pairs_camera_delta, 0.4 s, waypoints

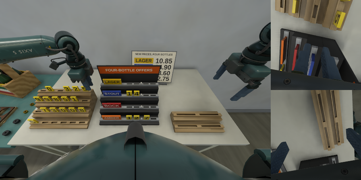R 372 -15 399, 1 67 75, 0 75 -67, 110. L -230 -21 481, 0 67 74, 0 -74 67, 22. Base. Head 0 48. Camera 531, 0 -67 -74

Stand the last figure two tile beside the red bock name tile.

R: position x=+0 y=+0 z=+0 | L: position x=-89 y=-24 z=+18 rotation rx=+0.1 ry=-0.2 rz=+0.1
